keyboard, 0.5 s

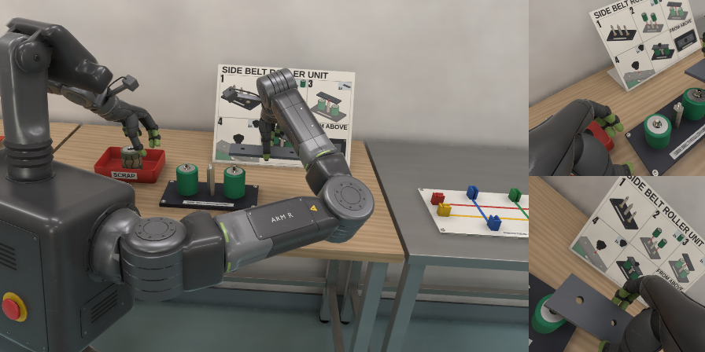R 31 491 1005, 0 100 0, 4 0 100, 51, tips 15 14 125, 24 80 126, 6 80 126, -10 43 56, -22 42 51. L -265 493 994, 35 93 -11, -25 -2 -97, 43, tips 15 -18 124, 24 -75 125, 7 -76 125, -10 -41 66, -21 -39 60. Base. Camera 643, 2 49 87, 100 -5 0

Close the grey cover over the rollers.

R> a109 f12 w1 x14 L> a80 f51 s14 i4 q6 j16 x1 thumb 0 5 1 index 0 -3 0 middle 0 -2 0 little 0 0 1
